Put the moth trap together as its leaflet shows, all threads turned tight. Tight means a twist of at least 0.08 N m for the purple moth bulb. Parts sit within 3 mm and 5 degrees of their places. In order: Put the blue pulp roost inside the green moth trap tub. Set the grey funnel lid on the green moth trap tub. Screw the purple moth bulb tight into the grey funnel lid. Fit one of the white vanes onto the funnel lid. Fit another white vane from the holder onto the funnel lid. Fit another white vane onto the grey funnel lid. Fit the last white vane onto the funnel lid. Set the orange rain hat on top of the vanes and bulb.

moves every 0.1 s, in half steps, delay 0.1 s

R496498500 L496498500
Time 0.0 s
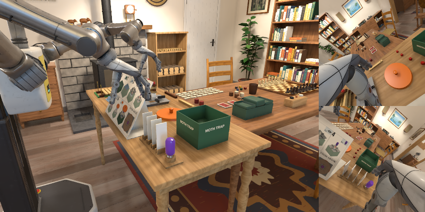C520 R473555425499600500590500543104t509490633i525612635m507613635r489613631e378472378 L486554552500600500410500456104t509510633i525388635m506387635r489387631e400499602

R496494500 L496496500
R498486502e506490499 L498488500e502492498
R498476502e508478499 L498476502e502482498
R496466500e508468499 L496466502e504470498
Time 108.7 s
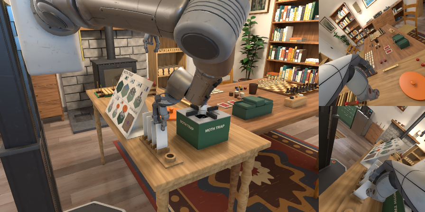C520 R501590438499600502450498587007t517538634i525562636m507562635r489543572e522498344 L489526565500600500424500435047t513481634i525418635m506418635r489456571e396460594

Rt500503501i500495500m500495500
Rt501503500i500495500m500495500
Ri500498500m500499500
R500496500t500504498i499498499m500500499r500500498
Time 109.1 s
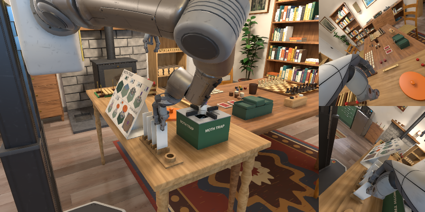C520 R501590438499600502450498587001t517540635i526557636m507557636r489543572e522498344 L489526565500600500424500435047t513481634i525418635m506418635r489456571e396460594

R498474500r500500497
R498446500
R498410500r500501498
R498384500498500500500
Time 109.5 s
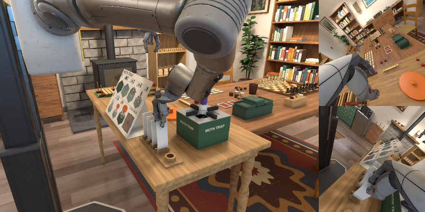C520 R501585438500600502450498587001t517540634i525557636m507558635r489543569e522494343 L489526565500600500424500435047t513481634i525418635m506418635r489456571e396460594

R506372499
R520374498498500500500
R552392496498500500500
R586416495
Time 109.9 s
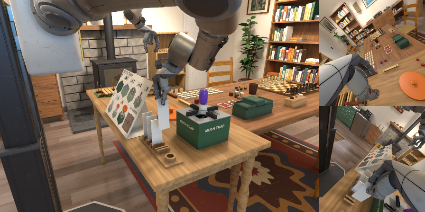C520 R504557438500600501450499587001t517540634i525557636m507558635r489544568e520476337 L489526565500600500424500435047t513481634i525418635m506418635r489456571e396460594

R614444494498502500500
R628466493
R632482493e518504525
R632492495500502500500
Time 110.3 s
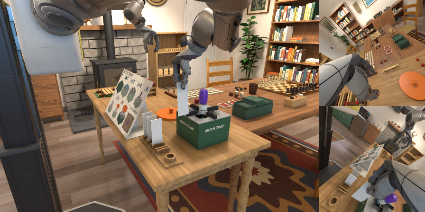C520 R524547438500600500451500587001t517540634i525557636m507558635r489544568e520474338 L489526565500600500424500435047t513481634i525418635m506418635r489456571e396460594

R631496501
R629498507500502498500
R627500526
R616500546498502496500
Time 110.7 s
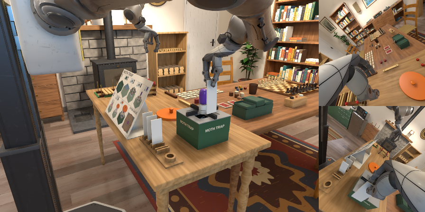C520 R555546438499600501452499587001t517540634i525557636m507558635r489544568e527479350 L489526565500600500424500435047t513481634i525418635m506418635r489456571e396459594

R583500581498504496500
R547500608
R509500626t500503499r500500499
R483500628500502498500
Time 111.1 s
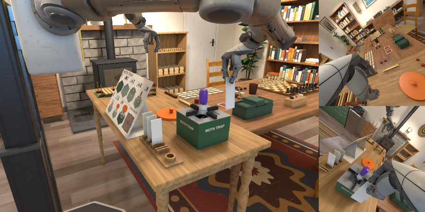C520 R570546453499600500453499588001t517540634i525557636m507558635r489544568e534482366 L489526565500600500424500435047t513481634i525418635m506418635r489456571e396459594

R474508619501502508500
R478518600499502516500
R487528559499500516500
R496530520499500512500
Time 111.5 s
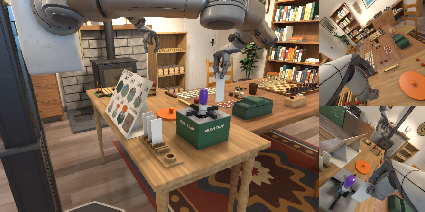C520 R566548479491600499454497589002t517540634i525557636m507558635r489544567e538488390 L489526565500600500424500435047t513481634i525418635m506418635r489456571e396459594

R498522498501500506500
R498508496
R498500496
hold
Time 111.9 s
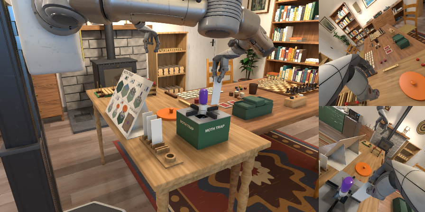C520 R566552480487599499454495589002t517540634i525557636m507558635r489544567e538491391 L489526565500600500424500435047t513481634i525418635m506418635r489456571e396459594

hold
hold
hold
hold
